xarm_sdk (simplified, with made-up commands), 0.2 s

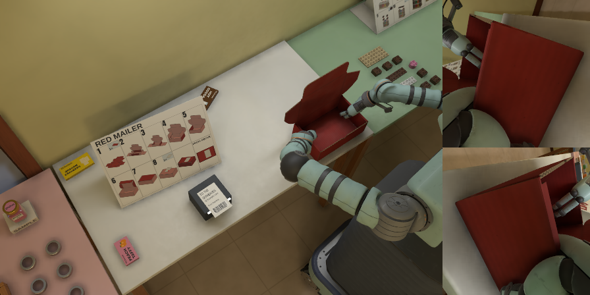R 480 -210 801, 44 -17 -88, 15 98 -11, 4, tips 11 33 105, 18 49 102, 4 50 102. L 511 20 801, 47 -3 -88, 10 99 2, 8, tips 12 -26 104, 17 -45 103, 3 -48 103. Base. Camera 6 855 2404, 38 -31 -87, -66 -76 -1
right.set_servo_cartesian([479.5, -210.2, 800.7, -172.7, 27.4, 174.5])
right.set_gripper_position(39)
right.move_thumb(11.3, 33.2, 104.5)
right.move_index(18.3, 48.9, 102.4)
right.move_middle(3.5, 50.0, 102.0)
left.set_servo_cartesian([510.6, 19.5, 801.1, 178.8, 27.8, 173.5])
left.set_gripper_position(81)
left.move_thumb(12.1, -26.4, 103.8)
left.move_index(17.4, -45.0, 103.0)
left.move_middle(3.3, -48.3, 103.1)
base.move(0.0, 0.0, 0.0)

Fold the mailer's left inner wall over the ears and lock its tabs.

right.set_servo_cartesian([484.2, -220.2, 798.1, -172.9, 27.8, 173.2])
right.set_gripper_position(2)
right.move_thumb(17.2, 66.8, 84.8)
right.move_index(17.2, 37.1, 97.6)
right.move_middle(3.8, 47.2, 101.4)
left.set_servo_cartesian([518.9, 5.8, 798.6, 179.1, 28.3, 172.2])
left.set_gripper_position(0)
left.move_thumb(14.4, -39.8, 99.5)
left.move_index(17.5, -43.8, 102.6)
left.move_middle(3.3, -48.2, 103.1)
base.move(0.0, 0.1, 0.0)
